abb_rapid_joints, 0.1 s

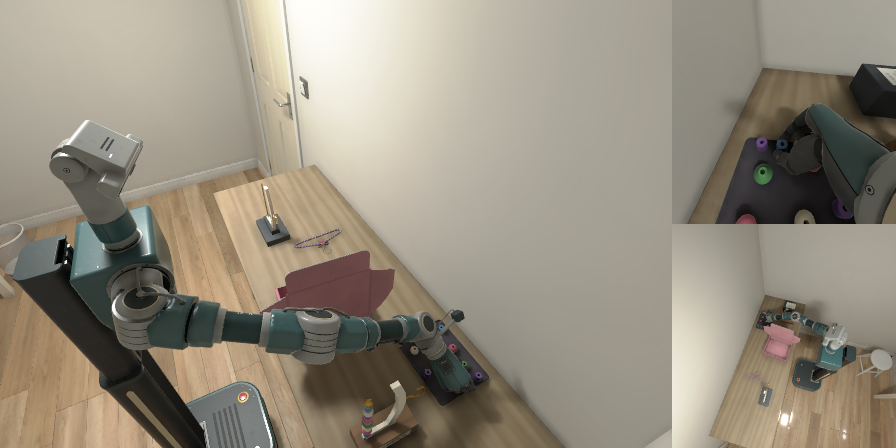R joints 75 26 -121 33 -123 55 -31, 743 -427 22, 53 -11 -84, -18 -98 1, 5, tips 15 33 124, 15 62 125, 7 44 68, -10 40 60, -21 40 54. Torso joints 722. Base. Camera 247 -716 1000, 30 70 -65, 91 -42 -4
MoveAbsJ [75.5,25.7,-121.0,32.5,-122.8,54.8,-31.3], vmax, fine, tool0;
g_MoveTo 4.9;
Set_thumb [15.1,33.0,124.0];
Set_index [15.3,62.1,125.1];
Set_middle [6.6,43.5,67.9];
Set_ring [-9.6,40.3,60.0];
Set_little [-21.2,39.8,54.2];
Set_torso [722.5];
Set_base [0.0,0.0,0.0];

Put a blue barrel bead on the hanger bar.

MoveAbsJ [75.5,25.7,-121.0,32.5,-122.7,54.7,-31.3], vmax, fine, tool0;
g_MoveTo 0.0;
Set_thumb [15.3,39.2,122.9];
Set_index [15.9,55.8,123.5];
Set_middle [6.6,43.5,64.9];
Set_ring [-9.7,41.3,58.9];
Set_little [-21.2,40.8,52.2];
